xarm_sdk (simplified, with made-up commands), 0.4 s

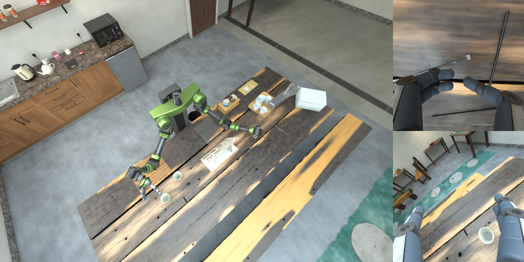R 578 -657 531, 84 -20 -51, -42 -83 -37, 126, tips 0 -75 146, 12 74 147, -12 74 147. L 675 581 44, 0 0 -100, 3 100 0, 15, tips 0 16 129, 12 -15 131, -12 -15 131. Base. Camera 947 -409 1850, -39 24 -89, 62 78 -6
right.set_servo_cartesian([577.7, -657.0, 531.1, -144.2, -50.8, -56.3])
right.set_gripper_position(850)
right.move_thumb(0.0, -74.9, 145.6)
right.move_index(11.5, 73.7, 146.7)
right.move_middle(-11.5, 73.7, 146.7)
left.set_servo_cartesian([675.4, 580.7, 44.3, -180.0, 0.1, 178.2])
left.set_gripper_position(98)
left.move_thumb(0.0, 16.4, 129.3)
left.move_index(11.5, -15.2, 130.9)
left.move_middle(-11.5, -15.3, 130.8)
base.move(0.0, 0.0, 0.0)

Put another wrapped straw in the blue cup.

right.set_servo_cartesian([577.6, -656.8, 531.1, -144.1, -50.9, -56.3])
right.move_thumb(0.0, -74.8, 145.6)
right.move_index(11.5, 73.6, 146.8)
right.move_middle(-11.5, 73.6, 146.8)
left.set_servo_cartesian([659.6, 582.1, 1.9, -180.0, 0.0, 178.2])
left.set_gripper_position(95)
left.move_thumb(0.0, 16.0, 129.4)
left.move_index(11.5, -14.5, 130.3)
left.move_middle(-11.5, -14.5, 130.6)
